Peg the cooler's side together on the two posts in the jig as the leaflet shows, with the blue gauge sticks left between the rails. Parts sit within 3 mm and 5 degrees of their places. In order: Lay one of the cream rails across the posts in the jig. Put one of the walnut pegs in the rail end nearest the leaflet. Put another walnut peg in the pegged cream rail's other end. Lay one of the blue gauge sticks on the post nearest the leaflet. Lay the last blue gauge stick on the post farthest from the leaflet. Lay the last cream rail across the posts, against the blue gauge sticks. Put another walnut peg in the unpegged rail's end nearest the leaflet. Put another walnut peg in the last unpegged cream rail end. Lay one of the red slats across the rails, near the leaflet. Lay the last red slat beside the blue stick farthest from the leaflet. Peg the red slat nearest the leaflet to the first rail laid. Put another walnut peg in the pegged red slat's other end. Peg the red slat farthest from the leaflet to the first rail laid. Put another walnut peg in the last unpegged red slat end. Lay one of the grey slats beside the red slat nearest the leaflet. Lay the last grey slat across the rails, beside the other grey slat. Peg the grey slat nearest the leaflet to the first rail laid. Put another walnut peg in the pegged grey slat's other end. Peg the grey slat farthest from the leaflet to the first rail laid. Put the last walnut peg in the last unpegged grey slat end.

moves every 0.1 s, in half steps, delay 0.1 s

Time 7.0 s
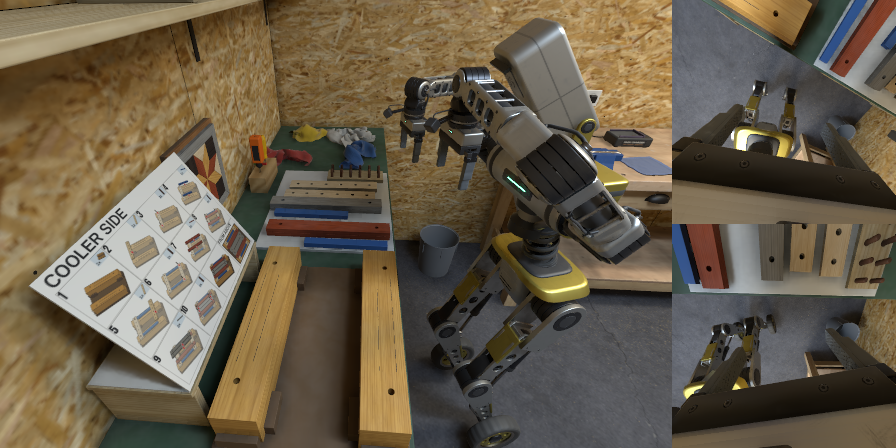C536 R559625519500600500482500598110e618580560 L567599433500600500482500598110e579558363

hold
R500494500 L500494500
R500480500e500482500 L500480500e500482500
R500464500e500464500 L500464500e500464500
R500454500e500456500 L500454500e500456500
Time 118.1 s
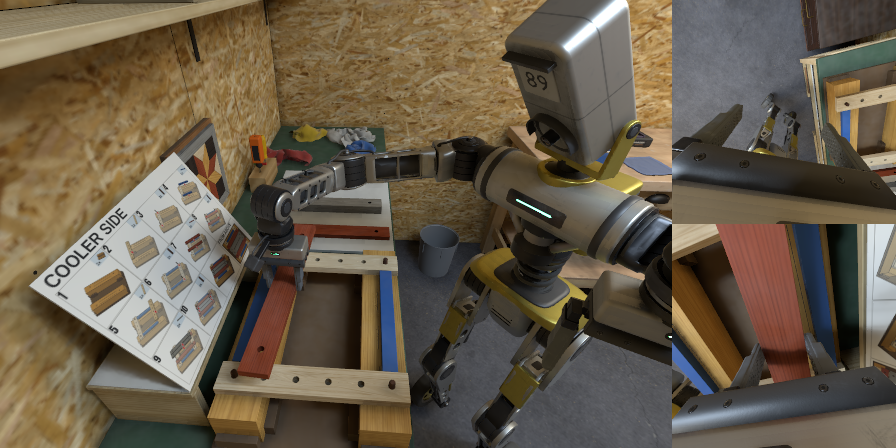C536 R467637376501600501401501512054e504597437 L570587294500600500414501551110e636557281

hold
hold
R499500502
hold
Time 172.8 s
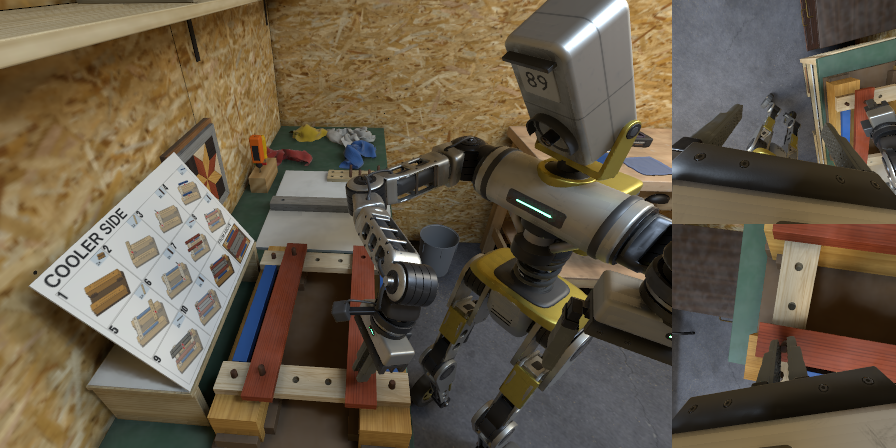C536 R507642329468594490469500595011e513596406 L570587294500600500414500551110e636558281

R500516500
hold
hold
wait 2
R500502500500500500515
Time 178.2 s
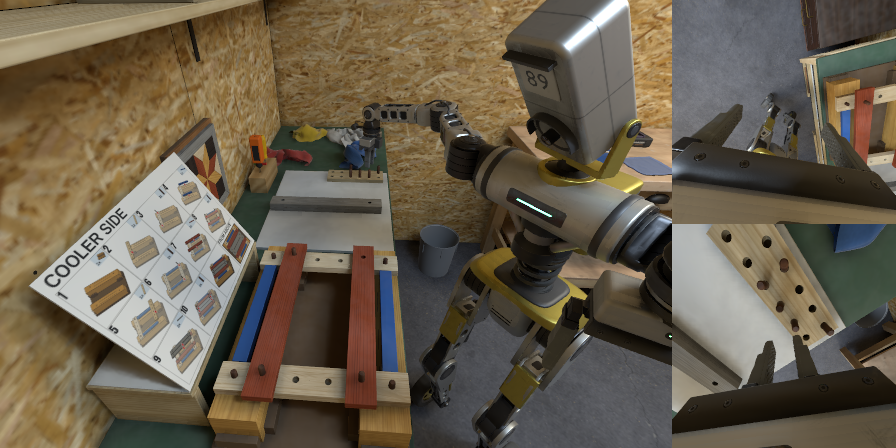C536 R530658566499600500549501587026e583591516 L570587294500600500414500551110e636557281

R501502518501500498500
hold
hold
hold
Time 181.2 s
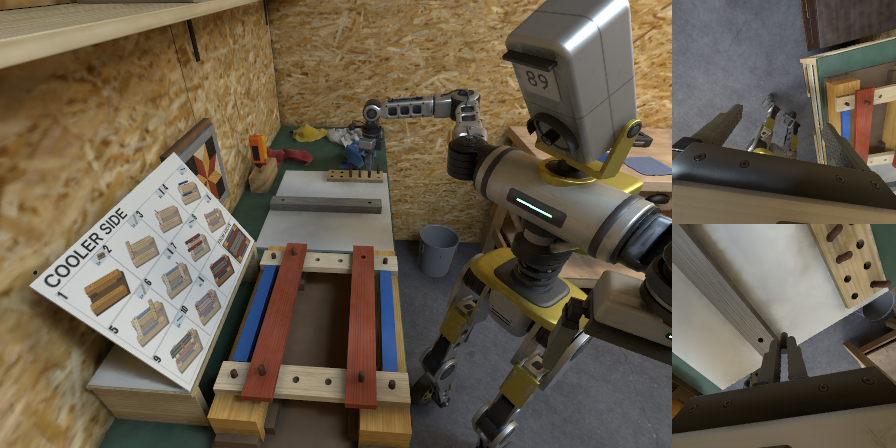C536 R527645529500600501544499590010e597582514 L570587294500600500414501551110e636557281

R489480393
R489482393497496500500
R489482393497494500500
R488482392499494502500
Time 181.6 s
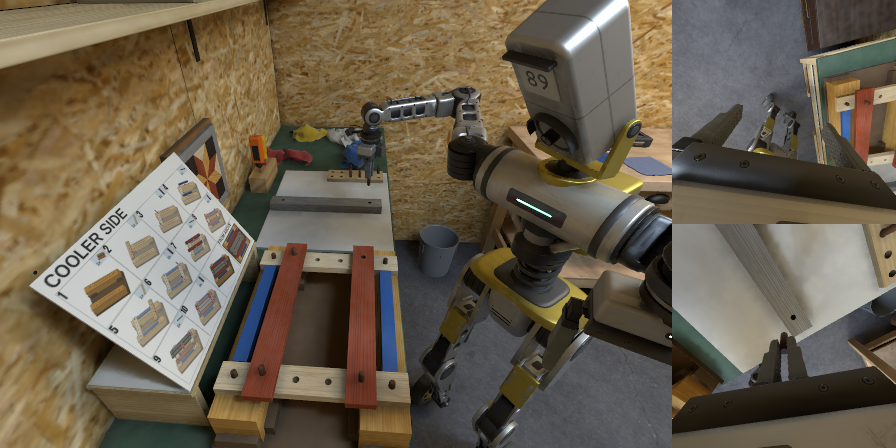C536 R524640506500600501541499591010e596580514 L570587294500600500414501551110e636557281

R489482393500496500500e452500507
R489484393498496499500e441506509
R489484393498494499500e428506507
R489484393498494499500e418504504
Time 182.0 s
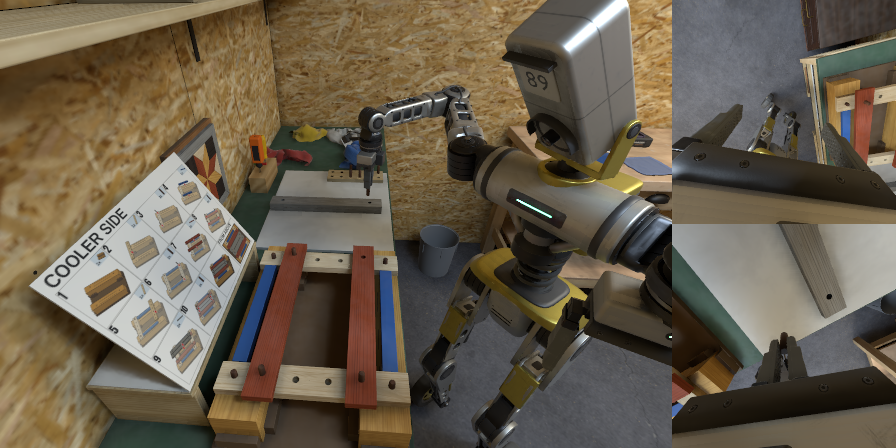C536 R522636482500600501537499593010e586579515 L570587294500600500414500551110e636558281

R489484393498496499500e404512499
R489486393499496502500
R488486395499494502500
R489488393
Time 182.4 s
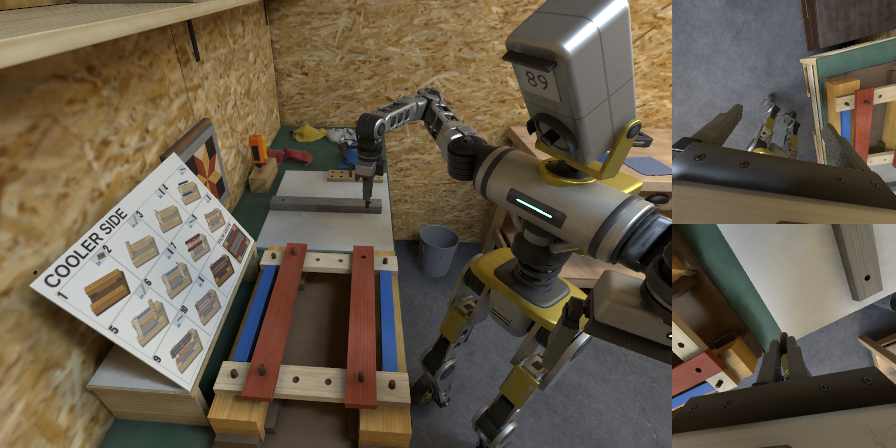C536 R519633459500600501534500594010e565582515 L570587294500600500414500551110e636557281

R489490393498496499500
R489492393498494499500
R489492393500494500500
R489494393500496500500
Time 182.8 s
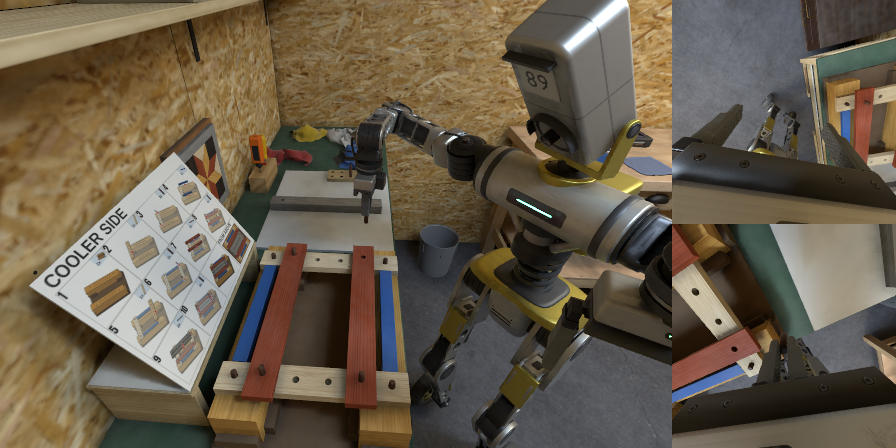C536 R517630436500600500530500595010e537589504 L570587294500600500414501551110e636557281

R491498397499496502500e409534401
R493500418499496502500e437520417
R495498442e461512442
R497500470498498499500e482504470
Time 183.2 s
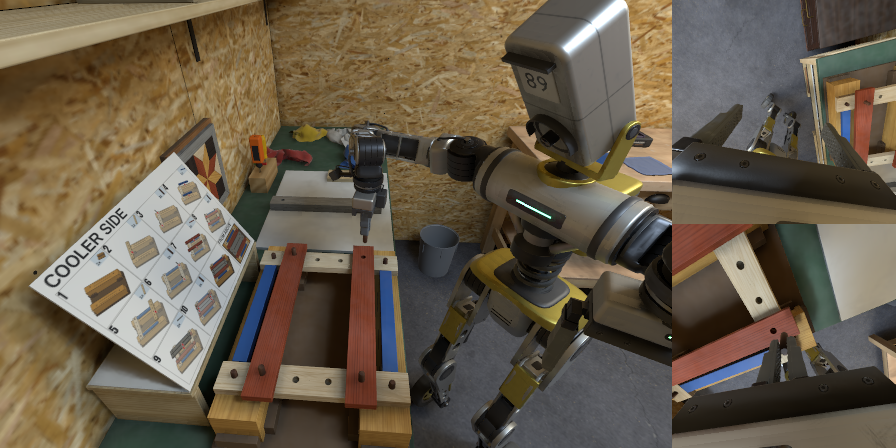C536 R515630415500600501527500596010e517597484 L570587294501600500414501551110e636558281

hold
hold
hold
R500510500
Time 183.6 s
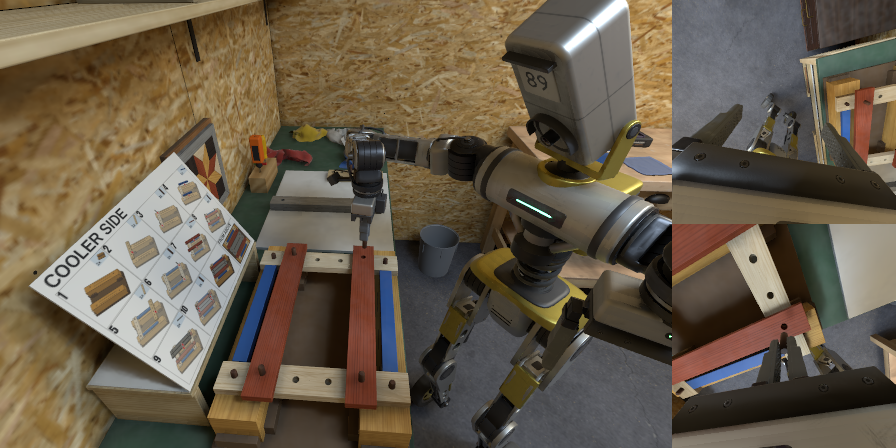C536 R514630411500600500526500596010e514598480 L570587294500600500414500551110e636558281

R499520502
R499528502
R499532502
R500532500
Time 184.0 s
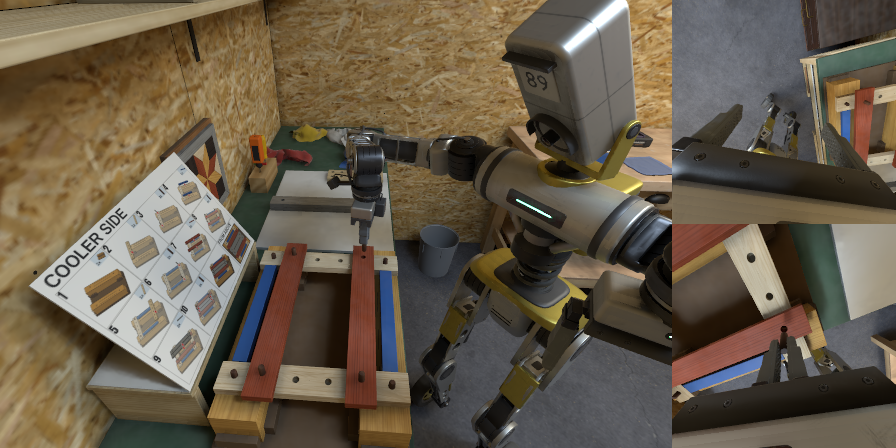C536 R514633412500600500526500596010e515599481 L570587294500600500414500551110e636558281

R500530500
R500526500
R503524500
R501522498
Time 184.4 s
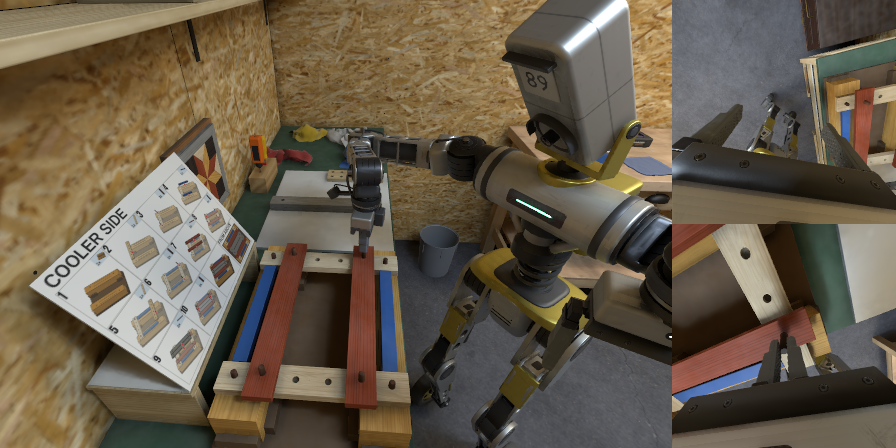C536 R514639412500600500526500597010e516601482 L570587294500600500414500551110e636558281

R500520500
R500516500
R500514500
hold
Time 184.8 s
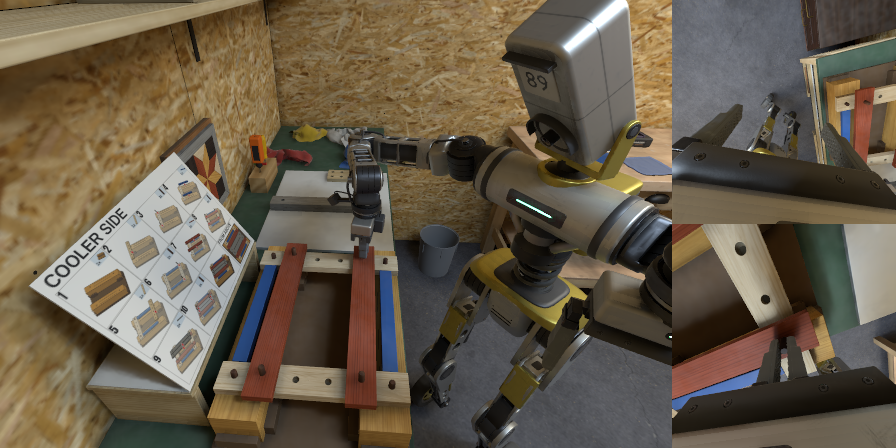C536 R514644411500600500526500596010e517602483 L570587294500600500414500551110e636558281

R500502500
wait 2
R500500500500500500540
R500500500500500500540
R500500500500500500540
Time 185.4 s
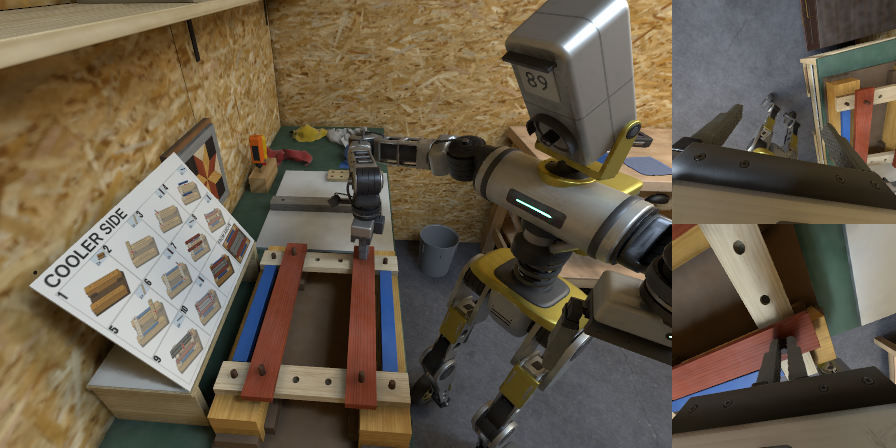C536 R514645411500600500526500596010e517602483 L570587294500600500414500551110e636558281

R500500500500500500517
hold
hold
R500488500
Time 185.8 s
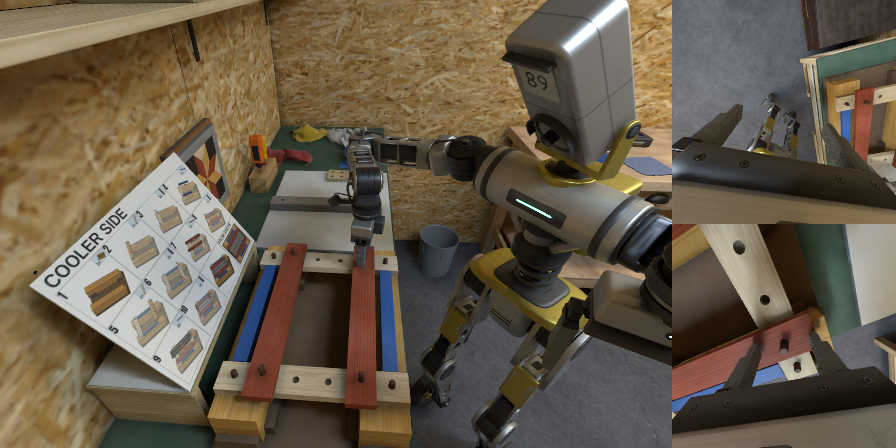C536 R514645411500600500526500597067e517602483 L570587294500600500414500551110e636558281

R500468500
R498454516
R495450548500498497500
R492462578500496497500
